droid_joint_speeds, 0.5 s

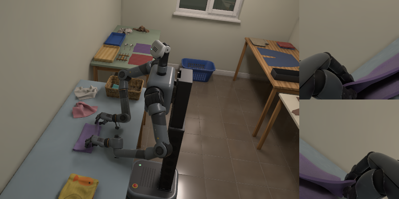R joints 67 18 -124 95 -11 -98 139, 489 43 841, 64 -1 -77, 77 -1 64, 0, tips 17 43 121, 24 57 126, 6 47 121, -13 56 121. L joints -27 40 -17 104 -96 -19 131, 469 277 842, 64 0 -77, -77 -1 -64, 2, tips 17 -38 123, 24 -56 126, 6 -58 125, -13 -56 121. Torso joints 710. Base. Camera -18 1423 2098, 7 -82 -57, -98 -15 9

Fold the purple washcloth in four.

[-0.06, 0.02, 0.04, -0.01, -0.06, 0.00, -0.04, 0.70, 0.000, -0.013, 0.001, 0.002, 0.012, -0.002, 0.000, 0.010, -0.001, -0.002, 0.013, 0.000, -0.01, 0.02, -0.01, 0.00, -0.03, -0.02, 0.05, 0.70, -0.001, 0.016, 0.000, 0.002, -0.012, -0.002, 0.000, -0.009, 0.000, -0.003, -0.011, -0.002, 0.004, 0.000, 0.000, 0.000]
